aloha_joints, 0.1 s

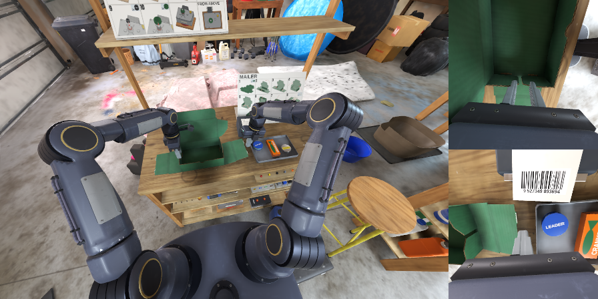R joints 15 42 12 83 -24 57 8, 541 -251 934, 0 14 -99, -1 -99 -14, 0. L joints 1 52 20 76 -36 71 -58, 540 119 949, -11 0 -99, -99 0 11, 26. Torso joints 555. Base. Head -12 52. Camera 46 -16 1562, 61 -12 -79, -20 -98 0
[0.010, 0.902, 0.354, 1.325, -0.629, 1.232, -1.010, 0.24, 0.255, 0.742, 0.207, 1.441, -0.416, 0.987, 0.137, 0.00, 0.555, 0.000, 0.000, 0.000, -0.202, 0.902]

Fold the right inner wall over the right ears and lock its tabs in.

[0.013, 0.912, 0.351, 1.327, -0.632, 1.220, -1.010, 0.24, 0.242, 0.774, 0.192, 1.454, -0.427, 0.942, 0.158, 0.00, 0.555, 0.000, 0.000, 0.000, -0.202, 0.901]
